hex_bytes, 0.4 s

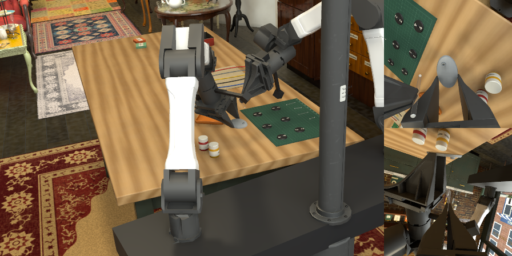R 94 557 1328, -79 36 -50, 57 14 -81, 2. L 65 632 1350, 27 90 34, -52 43 -73, 33. Camera 1526, -4 43 90, 100 9 0

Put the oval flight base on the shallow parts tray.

82F7C59127F87E37EFFFF7CF81774093987FA00A07
